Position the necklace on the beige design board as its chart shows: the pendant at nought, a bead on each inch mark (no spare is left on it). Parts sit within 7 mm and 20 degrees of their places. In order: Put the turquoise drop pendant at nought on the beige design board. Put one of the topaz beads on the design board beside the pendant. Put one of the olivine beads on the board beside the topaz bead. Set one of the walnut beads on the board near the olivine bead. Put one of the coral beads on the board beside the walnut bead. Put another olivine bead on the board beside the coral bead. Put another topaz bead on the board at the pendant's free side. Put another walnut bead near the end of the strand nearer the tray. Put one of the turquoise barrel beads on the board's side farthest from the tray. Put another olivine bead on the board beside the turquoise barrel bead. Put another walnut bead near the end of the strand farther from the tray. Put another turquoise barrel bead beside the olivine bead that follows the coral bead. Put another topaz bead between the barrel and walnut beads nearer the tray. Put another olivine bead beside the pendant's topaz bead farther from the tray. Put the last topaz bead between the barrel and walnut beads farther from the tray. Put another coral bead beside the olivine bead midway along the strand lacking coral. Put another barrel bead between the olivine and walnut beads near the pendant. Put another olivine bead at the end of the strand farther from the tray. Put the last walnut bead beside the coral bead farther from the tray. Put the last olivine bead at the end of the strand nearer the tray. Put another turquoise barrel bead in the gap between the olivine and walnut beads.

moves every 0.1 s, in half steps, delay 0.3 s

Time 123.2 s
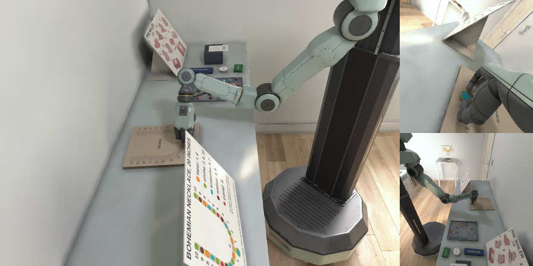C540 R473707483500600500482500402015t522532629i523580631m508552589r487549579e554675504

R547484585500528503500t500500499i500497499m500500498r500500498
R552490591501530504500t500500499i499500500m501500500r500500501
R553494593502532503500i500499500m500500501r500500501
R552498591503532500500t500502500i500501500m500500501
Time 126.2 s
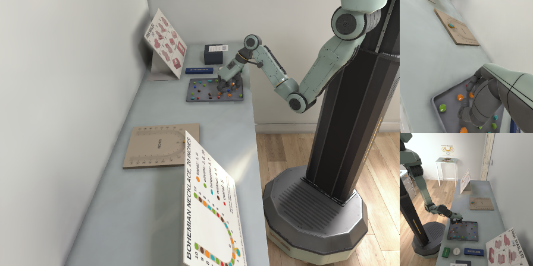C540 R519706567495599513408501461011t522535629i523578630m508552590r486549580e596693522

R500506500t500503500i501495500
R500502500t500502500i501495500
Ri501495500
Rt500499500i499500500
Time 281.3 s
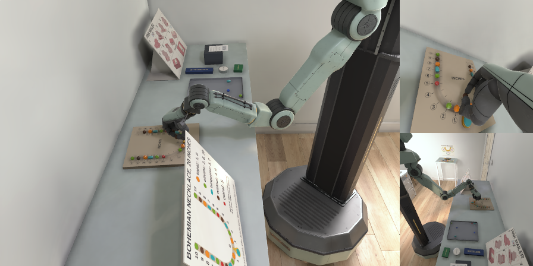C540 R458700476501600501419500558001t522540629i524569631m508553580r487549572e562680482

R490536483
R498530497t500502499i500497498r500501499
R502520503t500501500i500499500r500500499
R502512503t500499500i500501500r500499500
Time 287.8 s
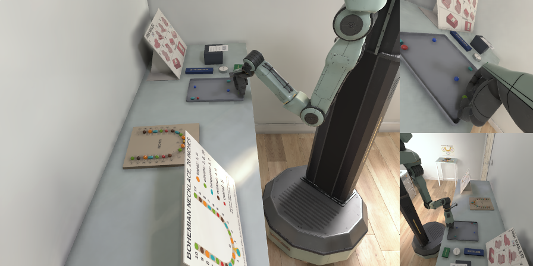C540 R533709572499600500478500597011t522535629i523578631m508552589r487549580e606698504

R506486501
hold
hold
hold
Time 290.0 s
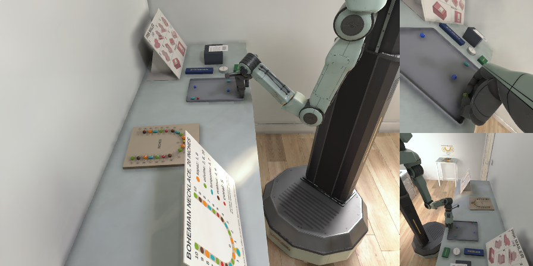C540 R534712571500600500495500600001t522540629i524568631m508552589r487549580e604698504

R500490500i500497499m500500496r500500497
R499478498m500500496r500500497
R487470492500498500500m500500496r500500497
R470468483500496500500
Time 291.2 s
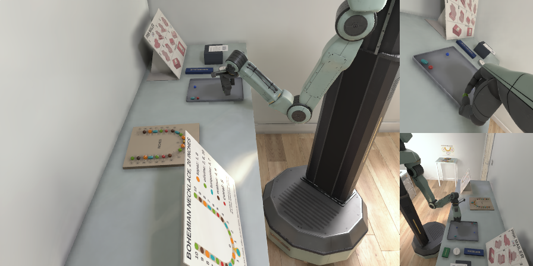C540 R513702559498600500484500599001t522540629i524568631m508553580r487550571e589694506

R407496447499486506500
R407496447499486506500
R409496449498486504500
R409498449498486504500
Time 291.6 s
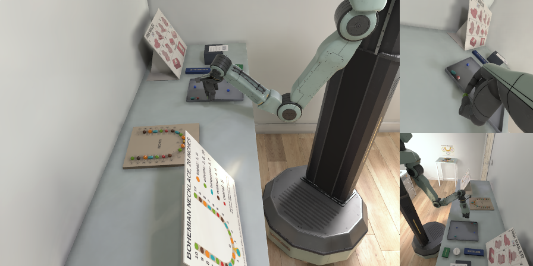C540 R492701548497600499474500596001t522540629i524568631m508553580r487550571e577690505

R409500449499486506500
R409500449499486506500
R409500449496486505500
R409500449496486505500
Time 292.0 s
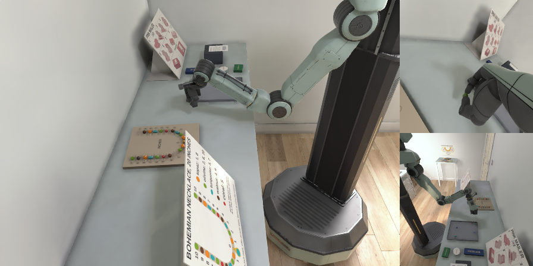C540 R471700536495600498464500593001t522540629i524568631m508553580r487550571e565683502

R409502449499486506500
R409504449499486506500
R411506449498486507500
R414506452496486505500
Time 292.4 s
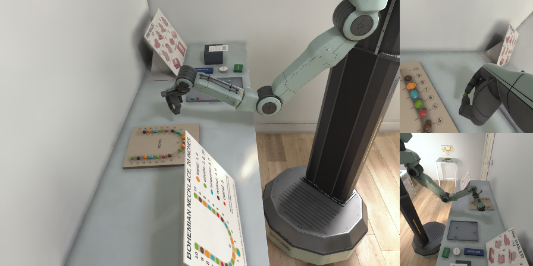C540 R451700524493600496454501589001t522540629i524568631m508553580r487550571e552674498

R424508459498488504500
R436508465499490506500
R443512468499492506500
R452516473498494504500
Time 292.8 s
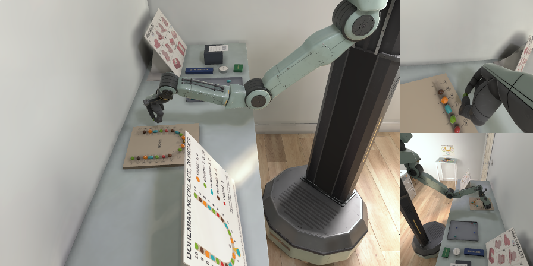C540 R430702512492599494445501583001t522540629i524568631m508553580r487550571e540662494

R461520482498494504500
R476524491
R490526497
R498524501t500501499i500499499
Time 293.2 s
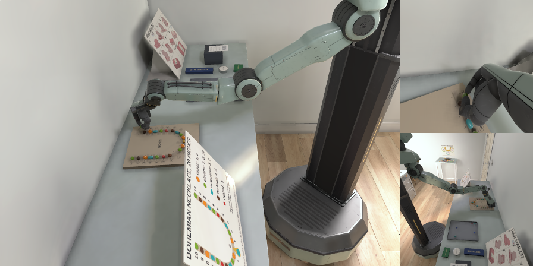C540 R417704505491599492439500580001t522540629i524568631m508553580r487550571e531648492

R501516502t500499500i500501500
hold
Rt500499500i500501500
Rt500498500i500501500
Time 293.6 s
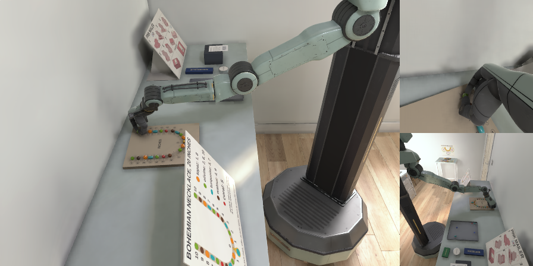C540 R414710503490599492438500579001t522540629i524568631m508553580r487550571e528642491

Rt500497500i499503500m500500501
Rt500495500i499507500m500500505r500499504
Rt500495500i499508499m500500507r500499506
R500500500t500497500i499506500m500500506r500499506
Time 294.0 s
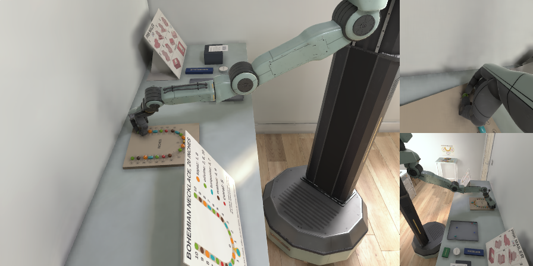C540 R414710504489599492438500579003t522539629i524569631m508553580r487550571e528643491

Rt500500499m500500504r500500504
R500492500t500501500
R500482500
R508472507m499500501r500500501
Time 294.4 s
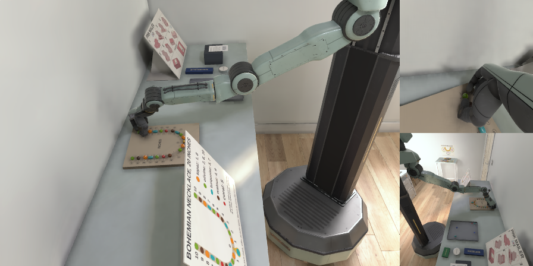C540 R414711504489599492438500579012t522534629i523577630m508552587r487549577e528643491

R520466517
R536470531m500500501
R546480541500502497500
R552488546
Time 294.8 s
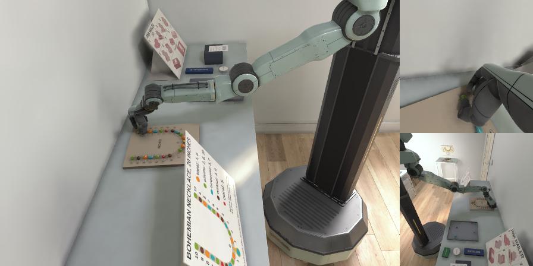C540 R415707504489599492438500579012t522535629i523578631m508552589r487549579e529645491

R561490554502500496500
R572492566502502496500
R579494571502502496500
R580496573502502496500
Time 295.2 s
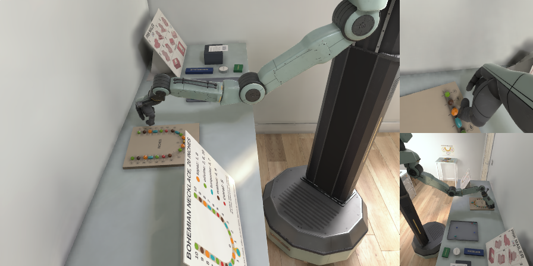C540 R424702512490599492439500579012t522535629i523578631m508552590r487549580e537658495

R581498571502502496500
R583498573502502496500
R581498574502502496500
R581500574502502496500
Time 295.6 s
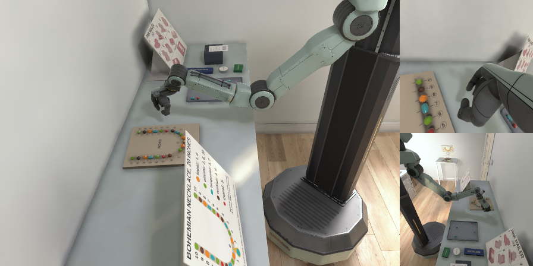C540 R441700527491599494440500580012t522535629i523578631m508552590r487549580e549671502

R583502573501502494500
R583502573501502494500
R580500573502502496500
R580502573502502496500
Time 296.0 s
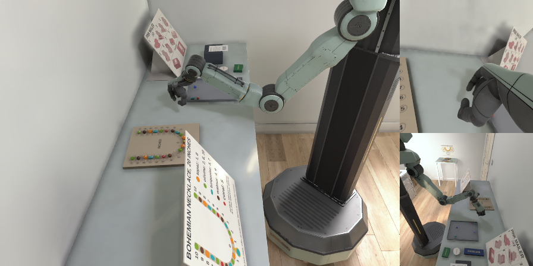C540 R459699543492600495441499581012t522535629i523578631m508552590r487549580e561680508

R581502571502502496500
R583502573502502496500
R581504571502502496500
R580504573502502496500
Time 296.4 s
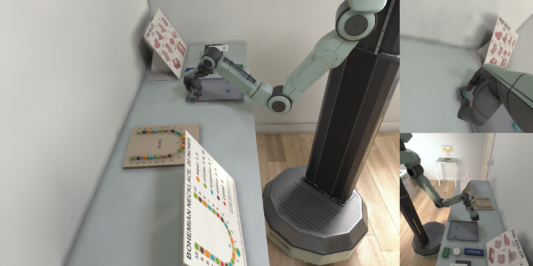C540 R478700559495600496442500581012t522535629i523578631m508552590r487549580e572686513

R579504571502502496500
R580504570502502496500
R581504571503502498500
R579504571503502498500
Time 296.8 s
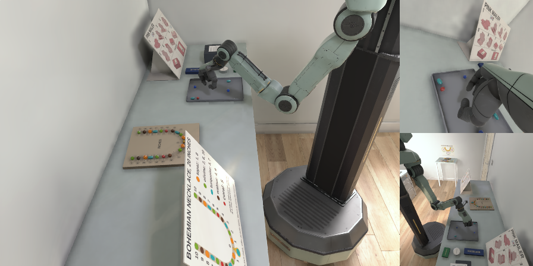C540 R496700575497600498443500582012t522535629i523578631m508552590r487549580e582689518

R573506563502504496500
R561506554
R545504539
R529502525
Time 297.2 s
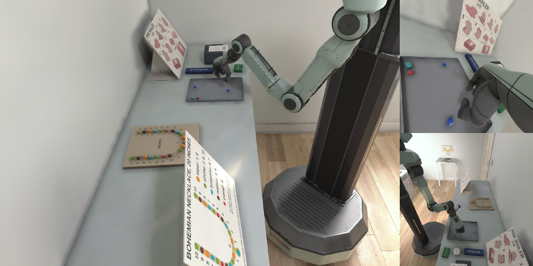C540 R514701591498600499444500583012t522535629i523578631m508552590r487549580e590691522

R514500512503500498500
hold
hold
hold
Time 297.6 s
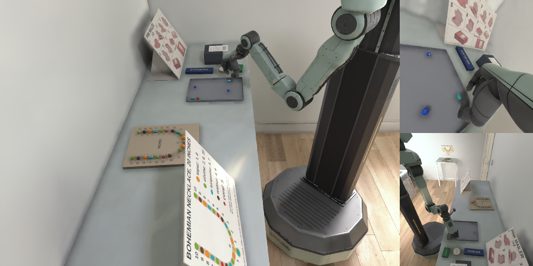C540 R525702601499600499445500583012t522535629i523578631m508552590r487549580e594691524

hold
R494516495498500501500
R487532492
R490536493
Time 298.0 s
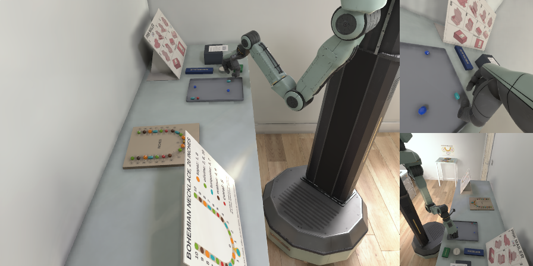C540 R525702601500600501445500584012t522535629i523578631m508552590r487549580e594692524

R495532496500502500500
R500524500
R502514499
R504508495
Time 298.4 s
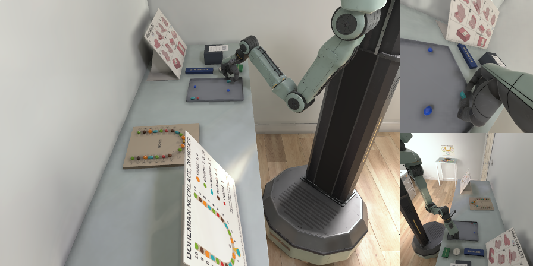C540 R523709600500600500445500584012t522535629i523578631m508552590r487549580e595692522

R506504491
R509504488
R509504488
R507502490
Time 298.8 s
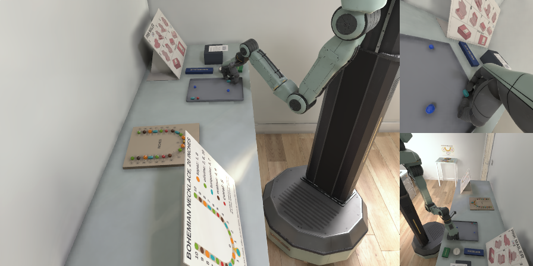C540 R524711599500600500446500584012t522535629i523579631m508552590r487549580e596693521

R506500488
R506500488
R507498490
R505490494
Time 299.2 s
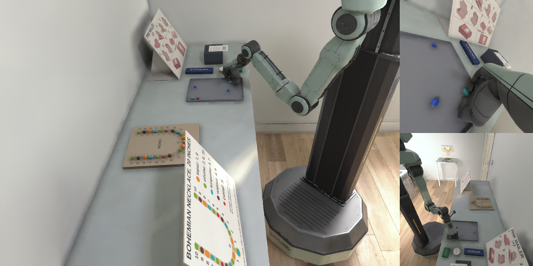C540 R526712596500600500446500584012t522535629i523579631m508552590r487549580e598694518

R502480499
R502466503
R506458505
R509462506
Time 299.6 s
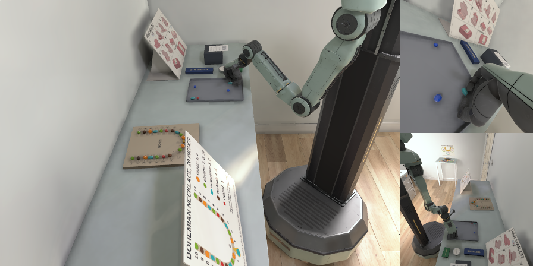C540 R527711595500600500446500584012t522535629i523579631m508552590r487549580e599695517

R509474506
R505486504
hold
hold
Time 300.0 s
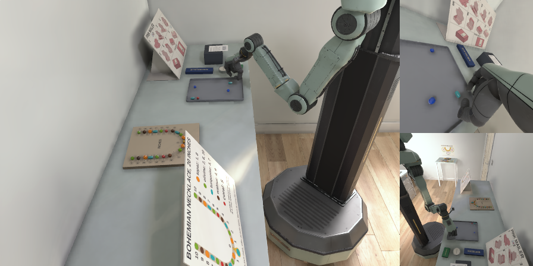C540 R529702596500600500446500584012t522535629i523579631m508552590r487549580e597693520

hold
hold
R484518499500506500500
R470536500500510500500
R477542500500508500500
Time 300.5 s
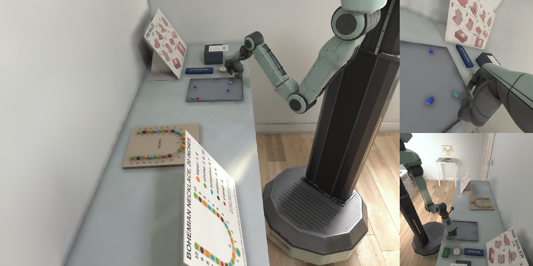C540 R529702596500600500446500584012t522535629i523579631m508552590r487549580e596693521

R490536500t500501500i500498500
R499526498t500505500i501495500
R500516500i501494500
Ri501494500
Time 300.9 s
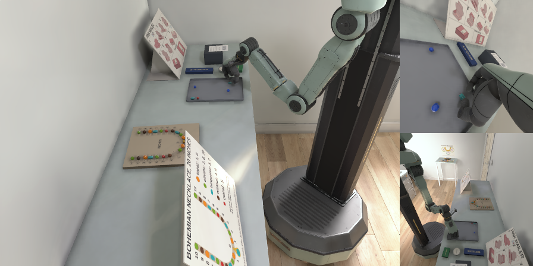C540 R524709596500600499450501587012t522535629i523579631m508552590r487549580e596693519

R500502500i500494500
Rt500501500i500494500
Rt500501500i501494500
Rt500500499i500499499
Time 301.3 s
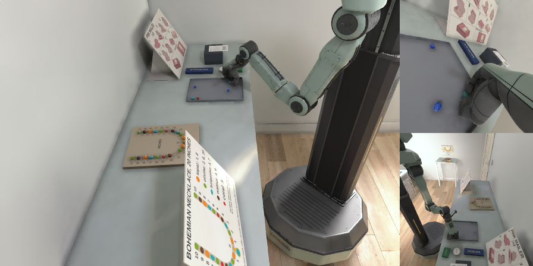C540 R524712596500600500450500587003t522539629i524572631m508552590r487549580e597694518

Rt500502498i500499498m500500497r500500497
Ri500499498m500499496r500500496
Rt501504499i501497499
R500498500m500500496r500500497
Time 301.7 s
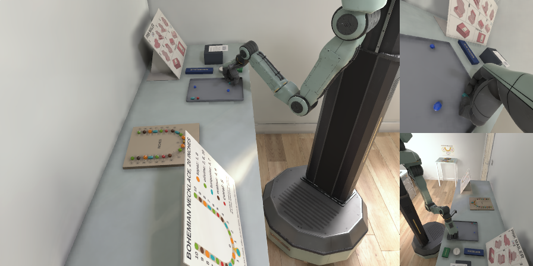C540 R524712596500600500450500587001t522539629i525568631m508552590r487549580e597694518

R500490500m500500496r500500497
R498480497r500500497
R492472486i500497499m500501497r500501497
R485466471
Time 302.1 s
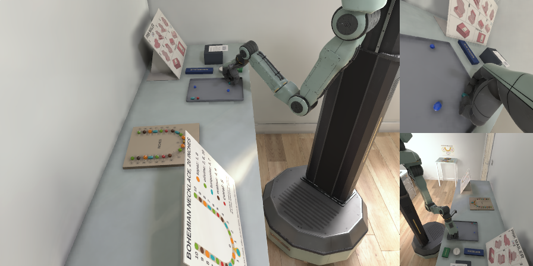C540 R524712596500600500450500587000t522541628i525567630m508552584r487549575e597694518

R474470449498498501500
R463478428
R458486414498496501500
R454490409498496504500
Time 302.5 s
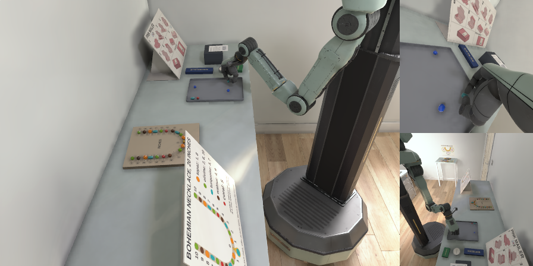C540 R522705591499600500450500587000t522541629i525567631m508553581r487550571e595693518

R454492409498496504500
R454492409497496502500
R454494409497496502500
R454494409497494502500
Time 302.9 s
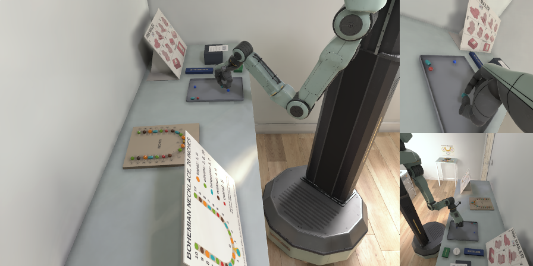C540 R512702572497600499448499585000t522540629i525567631m508553581r487550571e593694513

R454496409
R454496409497496502500
R453498408497494502500
R453498408497494502500
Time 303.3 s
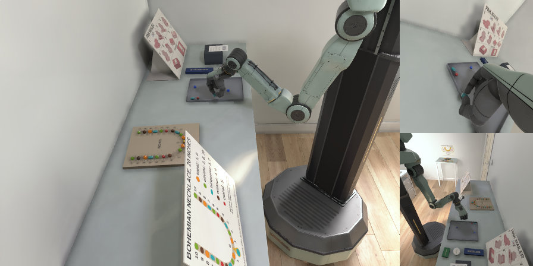C540 R501701552496600498445500584000t522541629i525567631m508553581r487550571e590694507

R454498409497496502500
R454498409497496502500
R454498409497496502500
R454500409497496502500
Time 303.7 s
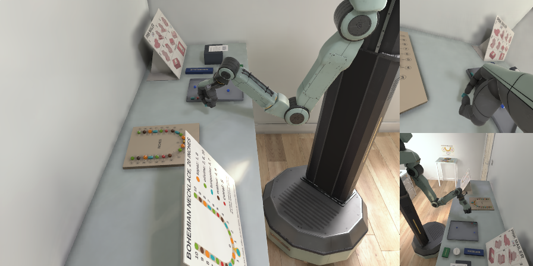C540 R491700531494600496443500582000t522541629i525567631m508553581r487550571e585693501

R454502409497496502500
R453502408497494502500
R454504409498494504500
R454504409498496504500
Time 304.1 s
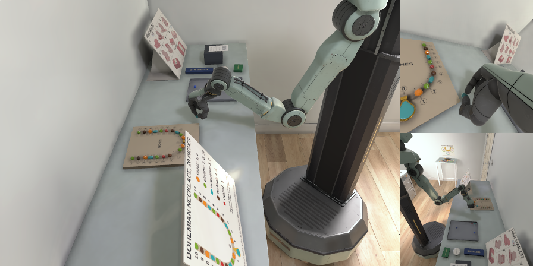C540 R480700510493600495440500580000t522541629i525567631m508553581r487550571e579691495

R454504409495496504500
R454506409497496502500
R455510414497496502500
R460512420498496504500
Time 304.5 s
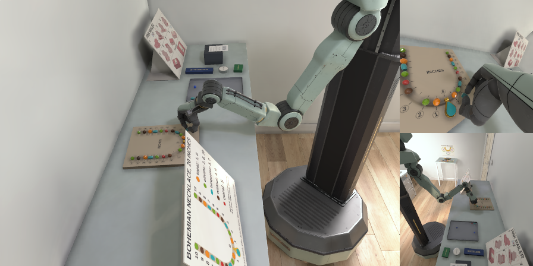C540 R469701490491599493438500578000t522541629i525567631m508553581r487550571e572687487

R469520436498496504500
R478526454
R489528478
R496524495t501502499i500498499
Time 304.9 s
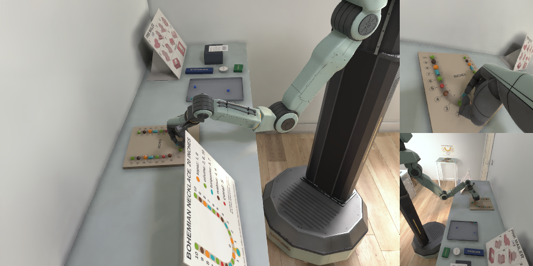C540 R460704471490599492435500576000t522540629i525567631m508553581r487550571e565682479

R501518502t500501500i500499500
R501510502t500499500i500501500
R501506502
Rt500498500i500502500
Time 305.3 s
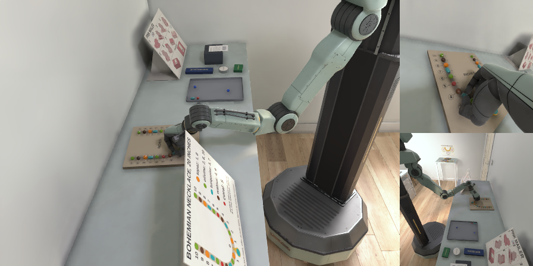C540 R457710467490599491435500576000t523540629i525567631m508553581r487550571e564681477

Rt500497500i499505500m500500502r500499502
Rt500496500i499507500m500500503r500499503
Rt500493501i499509499m500500505r500499505
Rt500496500i499506500m500499504r500500505
